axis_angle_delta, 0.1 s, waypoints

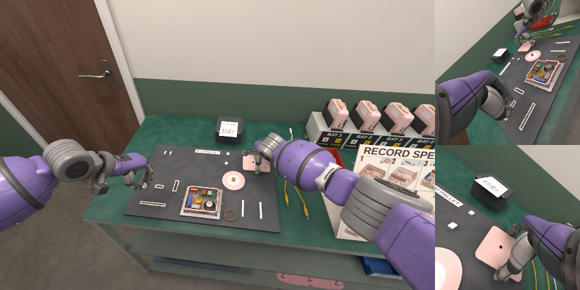R 619 -115 27, 2 -1 -100, 100 -3 2, 88, tips 15 -4 124, 24 99 126, 6 99 125, -10 40 66. L 411 259 135, -1 0 -100, -86 51 0, 12, tips 15 -33 124, 24 -61 125, 7 -60 126, -10 -40 66. Base. Head 5 45. Camera 104 7 623, 71 6 -70, 8 -100 0

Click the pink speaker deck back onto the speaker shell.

right position: 0.0 0.0 0.0; rotation: -0.09 1.00 -0.01 0.5; gripper: 8.1; thumb: 0.0 0.9 0.1; index: 0.0 0.3 0.0; middle: 0.0 -0.4 0.0; ring: 0.0 0.0 -0.1
left position: 0.0 0.1 0.1; gripper: 1.3; index: 0.0 0.0 0.0; middle: 0.0 0.0 0.0; ring: 0.0 -0.1 -0.2
base: 0.0 0.0 0.0
head: -0.4 0.0
